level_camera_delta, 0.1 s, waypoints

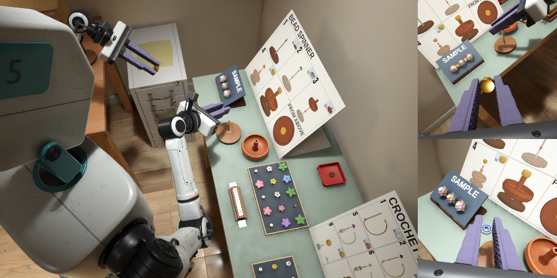R 17 890 617, 56 55 62, 74 0 -68, 18. L -212 809 731, 77 61 -19, -35 15 -93, 24. Base. Camera 1813, -3 87 49, 100 4 0

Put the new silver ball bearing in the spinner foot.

R518502468500501499482 L501500499501500501476 B500500500
